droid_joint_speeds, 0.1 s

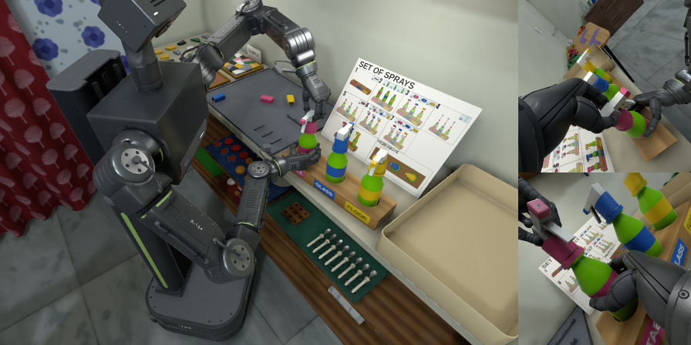R joints 43 14 -89 107 136 50 -4, 421 193 924, 19 98 0, 98 -19 0, 50, tips 13 11 104, 18 74 107, 3 73 105, -11 74 102, -23 74 92. L joints 127 69 -113 129 95 -57 19, 428 189 1043, -2 3 -100, -75 66 4, 15, tips 16 -24 105, 19 -53 106, 6 -50 105, -8 -34 51, -18 -33 46. Torso joints 681. Base. Camera 450 -578 1569, -17 68 -71, 98 20 -4

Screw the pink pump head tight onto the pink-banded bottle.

[0.00, 0.00, 0.00, 0.00, 0.00, 0.00, 0.00, 0.57, 0.000, 0.000, 0.000, 0.000, 0.000, 0.000, 0.000, 0.000, 0.000, 0.000, 0.000, 0.000, 0.000, 0.000, 0.000, -0.39, -0.16, 0.31, -0.54, 1.07, -0.33, -1.98, 1.00, -0.011, -0.001, 0.005, 0.000, 0.000, 0.000, 0.000, 0.000, 0.000, 0.000, 0.000, 0.000, 0.000, 0.000, 0.000, 0.000, 0.000, 0.000, 0.00]
